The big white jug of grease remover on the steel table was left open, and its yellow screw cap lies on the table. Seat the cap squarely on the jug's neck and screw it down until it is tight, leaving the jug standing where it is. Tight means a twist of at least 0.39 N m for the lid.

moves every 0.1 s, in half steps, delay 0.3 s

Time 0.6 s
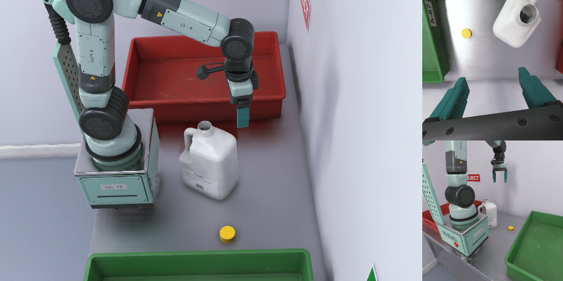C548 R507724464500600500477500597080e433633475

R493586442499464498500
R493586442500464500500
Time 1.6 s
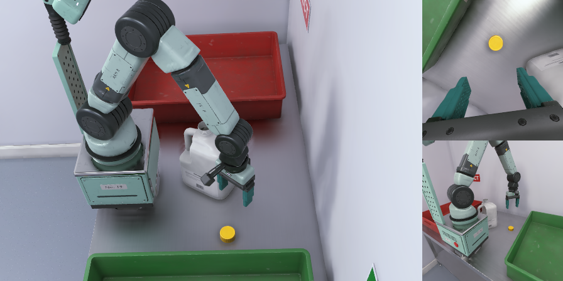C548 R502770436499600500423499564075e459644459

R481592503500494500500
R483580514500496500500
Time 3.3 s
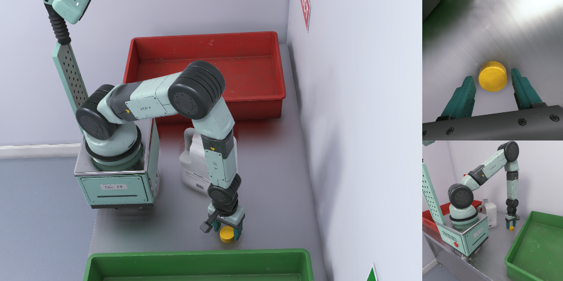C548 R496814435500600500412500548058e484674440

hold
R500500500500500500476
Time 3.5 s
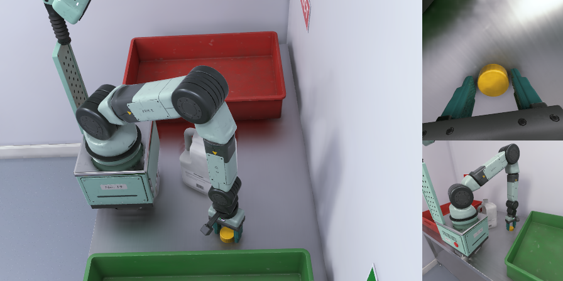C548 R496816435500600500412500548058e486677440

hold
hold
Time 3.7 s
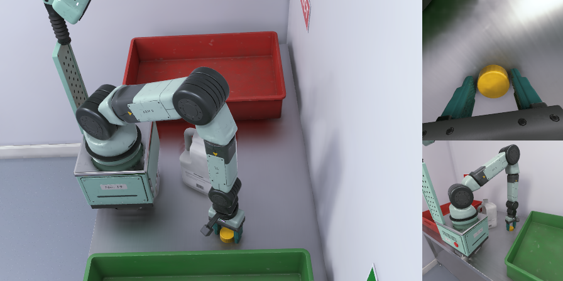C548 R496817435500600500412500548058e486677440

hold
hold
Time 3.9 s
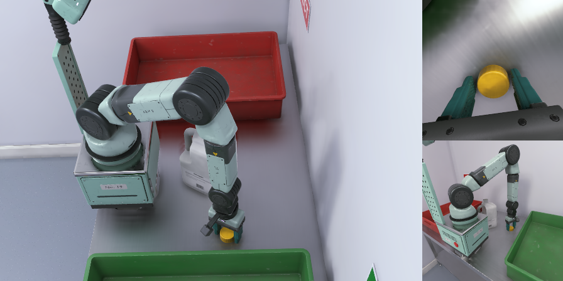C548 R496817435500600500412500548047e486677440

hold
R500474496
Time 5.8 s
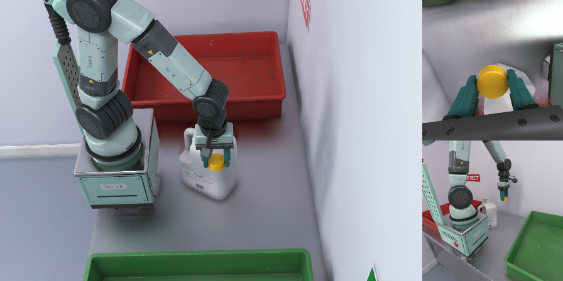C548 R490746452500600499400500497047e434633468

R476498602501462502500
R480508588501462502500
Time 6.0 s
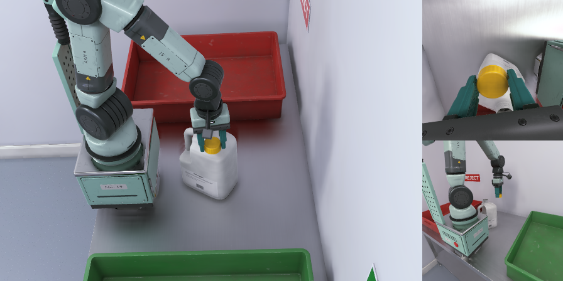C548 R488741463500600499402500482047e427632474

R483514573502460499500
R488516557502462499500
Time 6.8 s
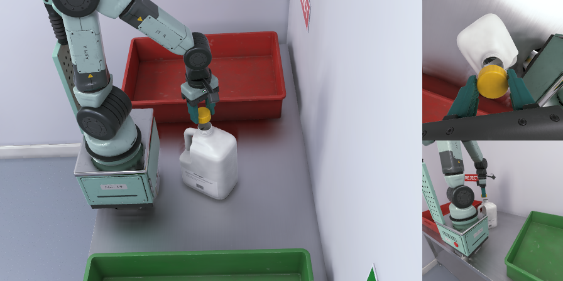C548 R481744491500600500421499438047e421631481

R500502500500500500500
hold
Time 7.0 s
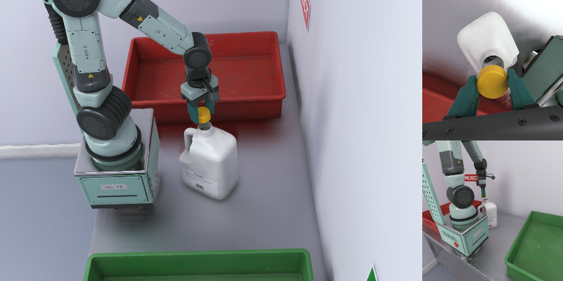C548 R481744491500600500423500436047e420631481

R500500500
hold
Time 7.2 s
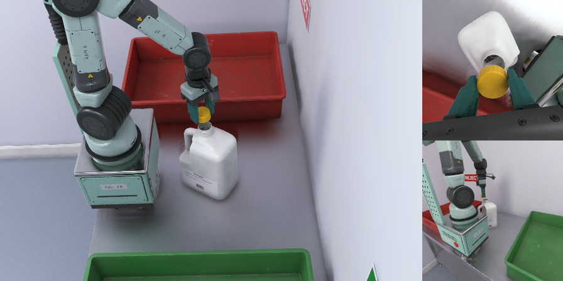C548 R481744491500600500423500436047e421631481

R503502496
R503506494
R502508492
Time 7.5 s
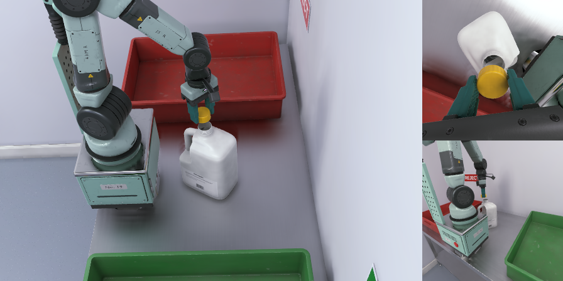C548 R481744491500600500423500436047e421631481

R502508492
R503508494
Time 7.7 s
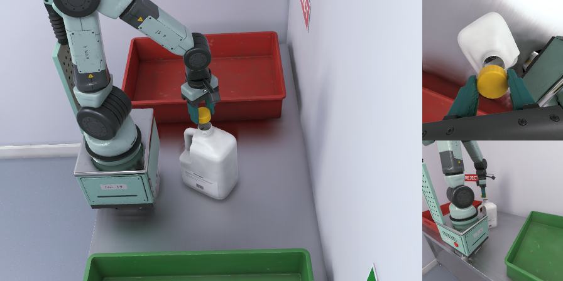C548 R481745490500600500423500436047e422631481

R503508494
R502508495
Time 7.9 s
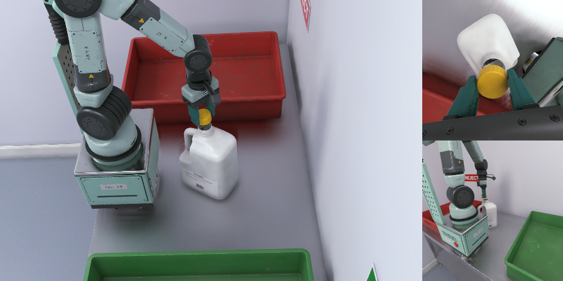C548 R482745490500600500423500436047e422631480

R502508495
R501508497
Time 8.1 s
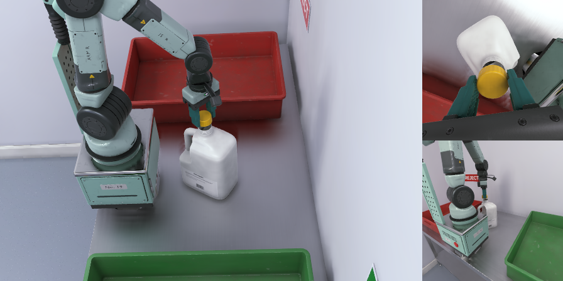C548 R482746489500600500423500436047e424631480

R501510497
R500510500
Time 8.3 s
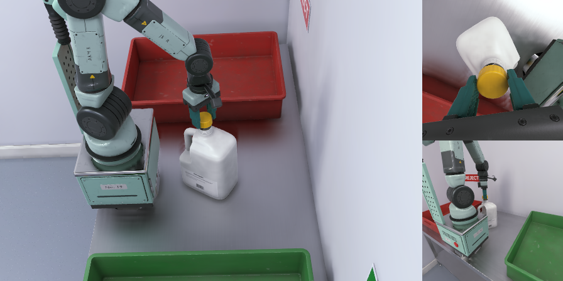C548 R482747488500600500423500436047e424631479

R500510500
R500510500
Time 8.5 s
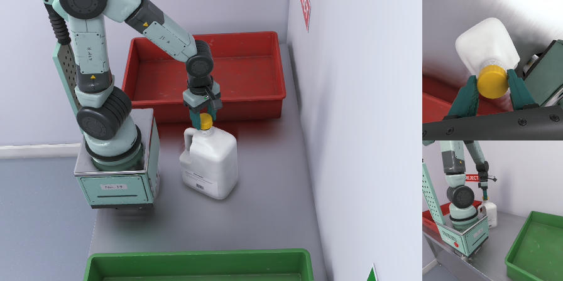C548 R482748488500600500423500436047e426632479

R500510500
R500510500
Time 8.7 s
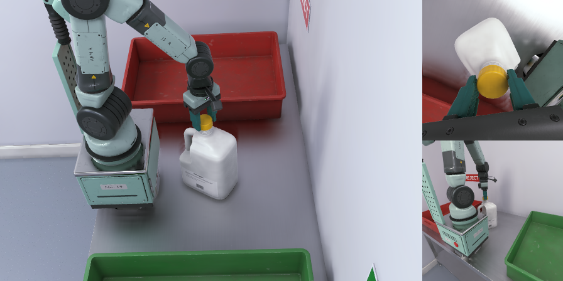C548 R482749488500600500423500436047e427632479

R500510500
R500512500
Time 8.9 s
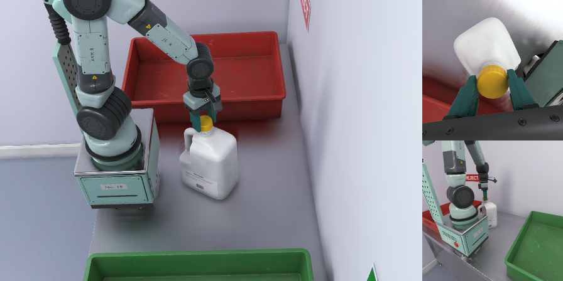C548 R482750488500600500423500436047e427632478

R500512500
R500510500
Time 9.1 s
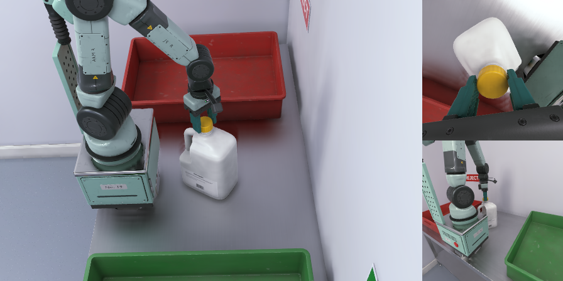C548 R482752488500600500423500436047e429632478

R500508500
hold
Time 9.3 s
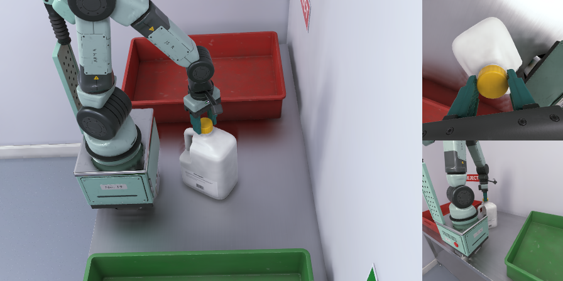C548 R482753488500600500423500436047e430632477

hold
R500506500500504500500
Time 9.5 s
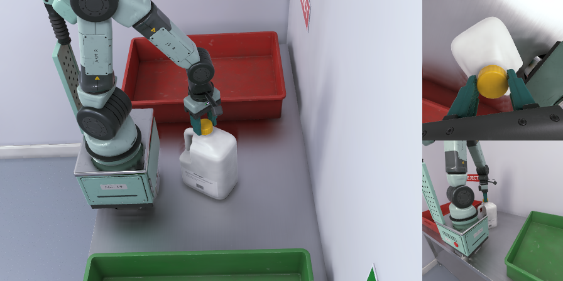C548 R482754488500600500423500436047e431632477

R500510500500530500500
R500512500500560500500
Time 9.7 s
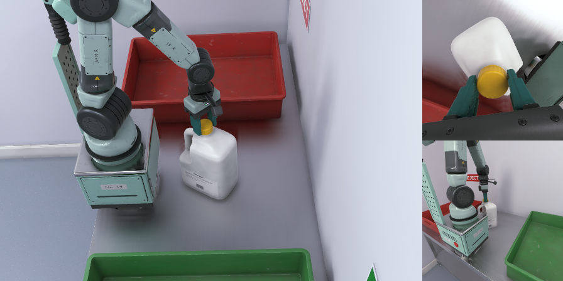C548 R482754488500600500423500436047e431632477

R500514500500580500500
R500514500500590500500
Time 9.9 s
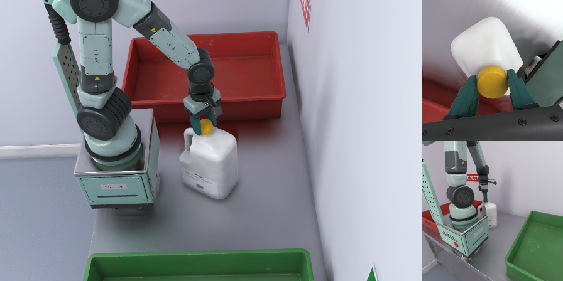C548 R482754488500600500417500444047e431632477

R500516500500592500500
R500514500500594500500
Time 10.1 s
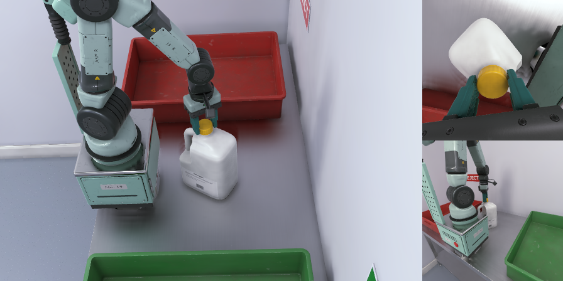C548 R482754488500600500408500462047e431632477

R500516500500594500500
R500514500500594500500
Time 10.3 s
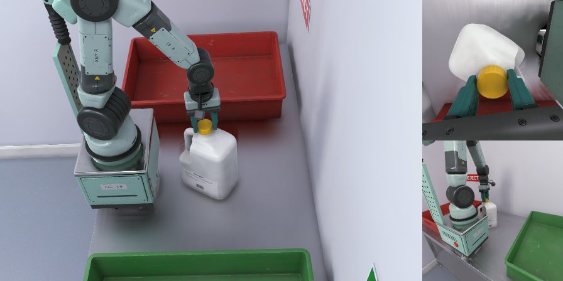C548 R482754488500600500400500503047e431632478

R500514500500596500500
R500516500500594500500
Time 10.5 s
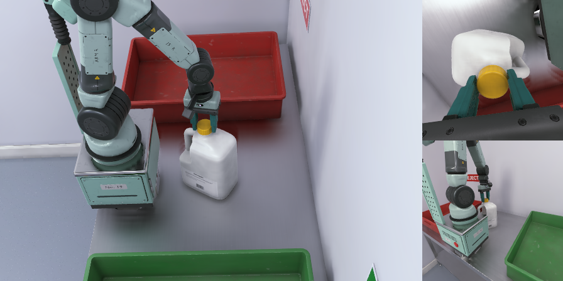C548 R482754488500600500407500536047e431632478

R500516500500596500500
R500516500500594500500
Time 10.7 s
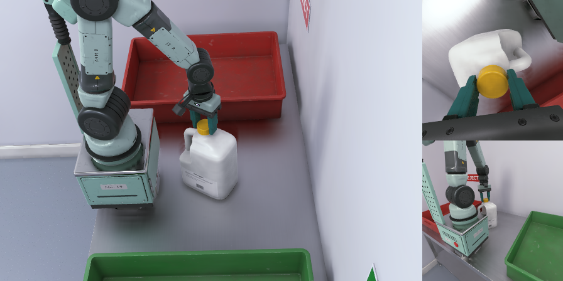C548 R482754488500600500420500560047e431632478

R500514500500594500500
R500514500500596500500
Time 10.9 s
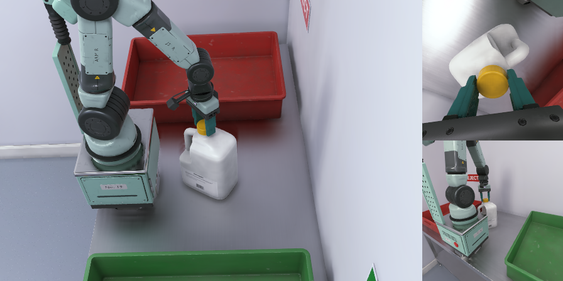C548 R482754488500600500453500588047e431632478

R500516500500596500500
R500516500500596500500
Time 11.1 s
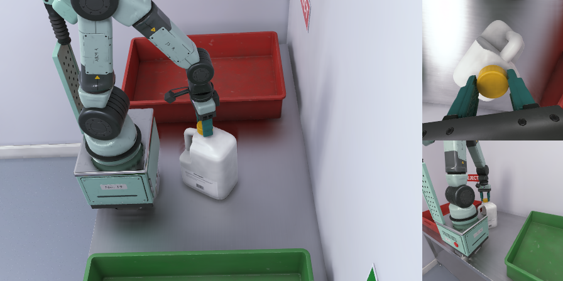C548 R482754488500600500485500599047e431632479

R500516500500594500500
R500516500500594500500
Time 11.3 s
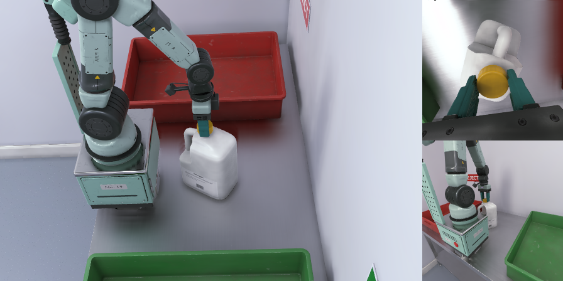C548 R482754488500600500520500598047e431632479

R500514500502594499500
R500516500502596499500
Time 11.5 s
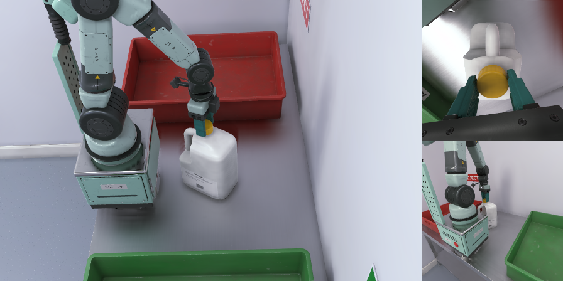C548 R482754488500600500553500585047e431632479

R500516500500594500500
R500516500500596500500
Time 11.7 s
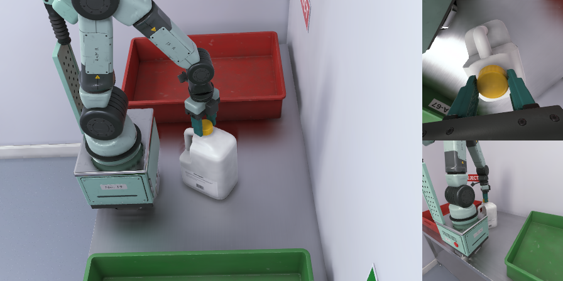C548 R482754488500600500573500568047e431632479

R500516500500594500500
R500516500500592500500
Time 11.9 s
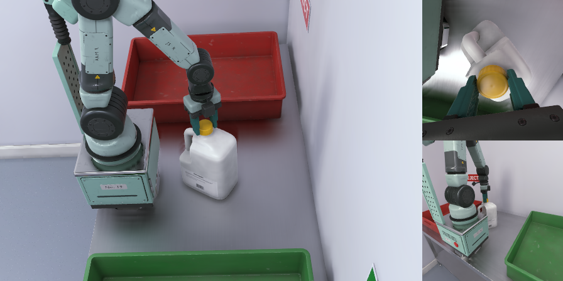C548 R482754488500600500595500531047e431632479

R500514500500582500500
R500516500500570500500
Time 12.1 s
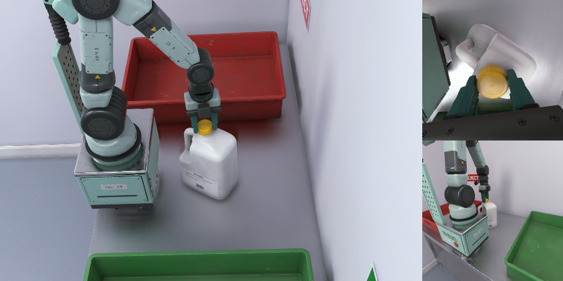C548 R482754488500600500600500505047e431632479

R500516500500556500500
R500516500500542500500
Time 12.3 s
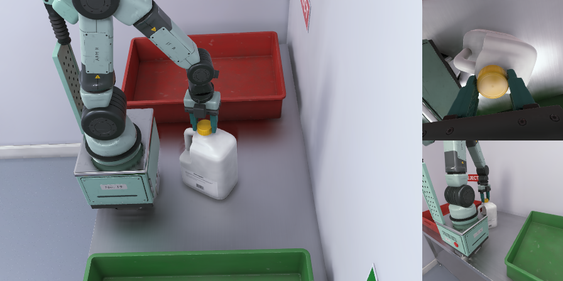C548 R482754488500600500594500466047e431632480

R500516500500530500500
R500516500500522500500
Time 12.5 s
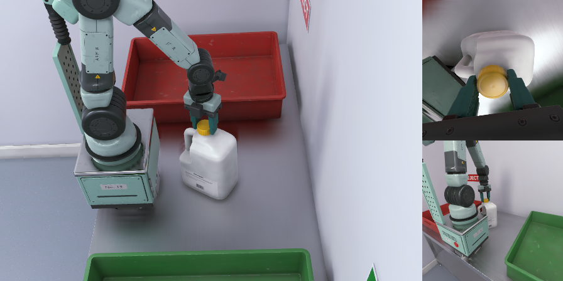C548 R482754488500600500585500447047e431632480

hold
hold
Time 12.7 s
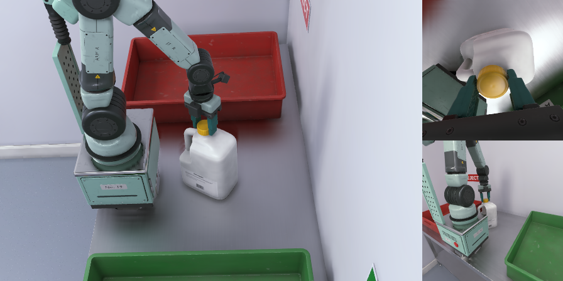C548 R482754488500600500579500439047e431632480

R500508500500502500500
R500502500500500500520
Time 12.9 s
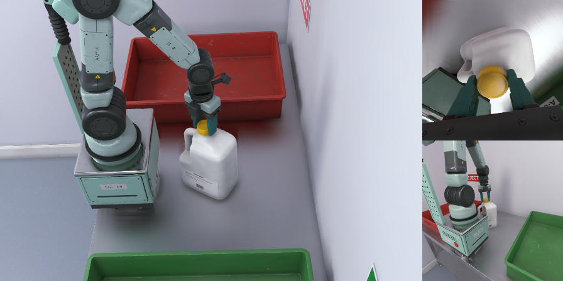C548 R482754488500600500577500436047e431632480

hold
hold
hold
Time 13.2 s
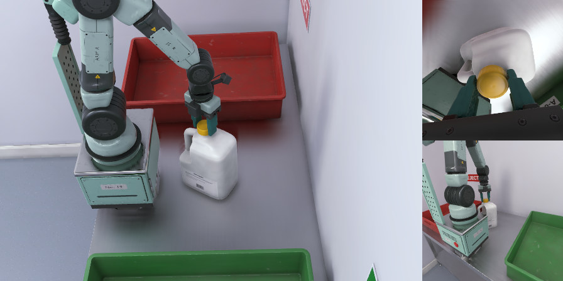C548 R482754488499600500577500437047e431632480

R501494502499500498528
R501472502
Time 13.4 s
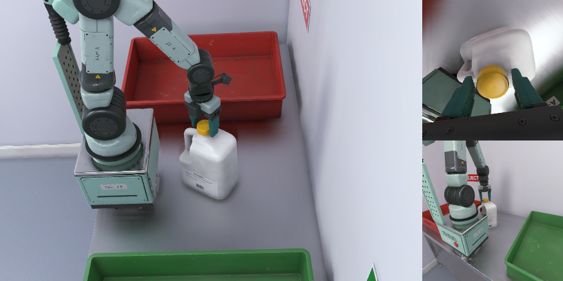C548 R482755488499600500577500436067e432632480

R500446500
R500424500
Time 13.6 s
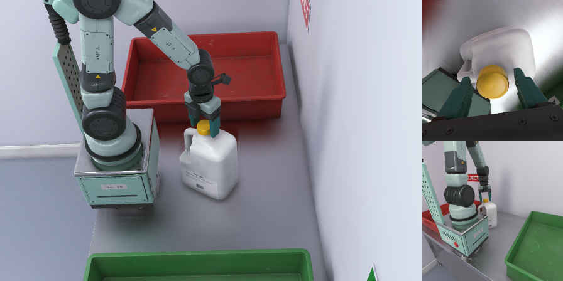C548 R482754488500600500577500436081e431632480

R500412500
R500416500
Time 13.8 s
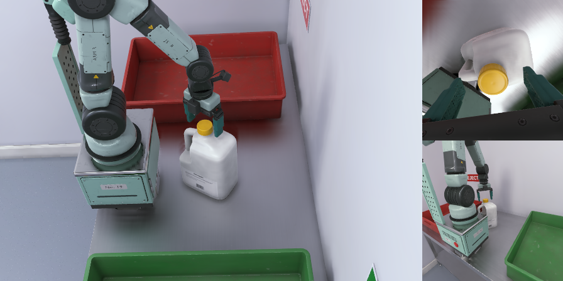C548 R482749488500600500577499436094e426632479

R499430498
R500460500
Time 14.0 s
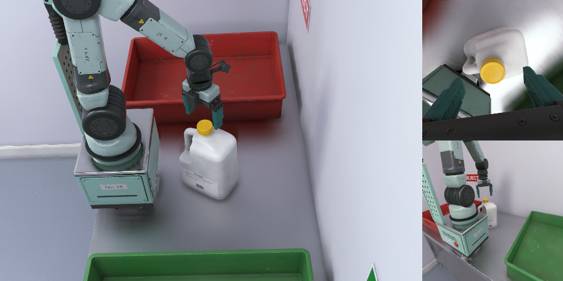C548 R482739488501600500577499436094e418631478

R500486500
hold
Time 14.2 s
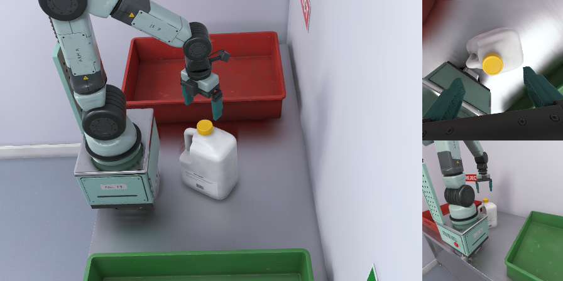C548 R482731488501600500577499437094e412631478

hold
hold
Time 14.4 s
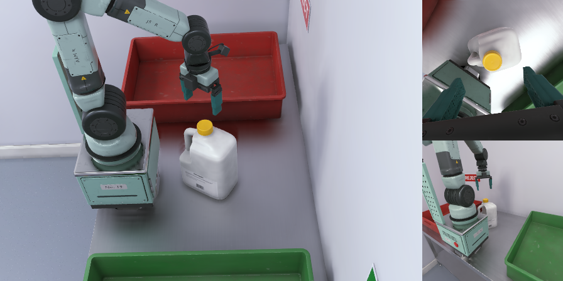C548 R482729488500600500577499436094e411631478

hold
hold
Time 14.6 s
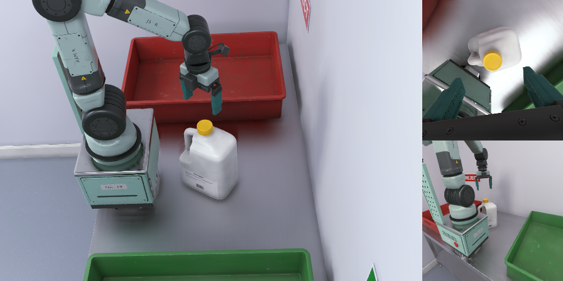C548 R482729488500600500577500436094e411631478

hold
hold
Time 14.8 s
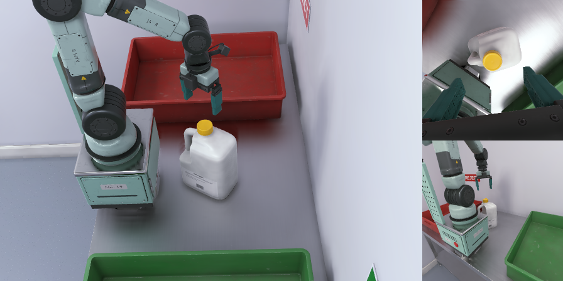C548 R482730488500600500577500436094e412631478

hold
hold
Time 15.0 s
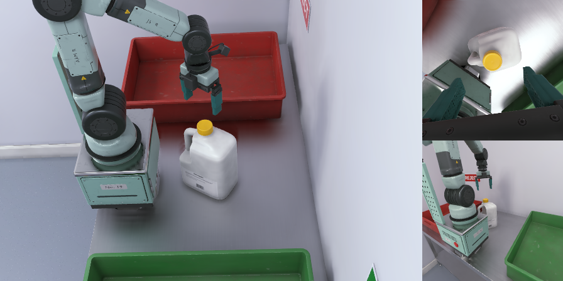C548 R482730488500600500577500436094e412631478

hold
hold
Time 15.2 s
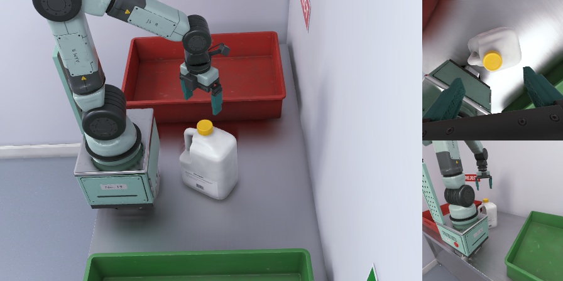C548 R482730488500600500577500436094e412631478

done
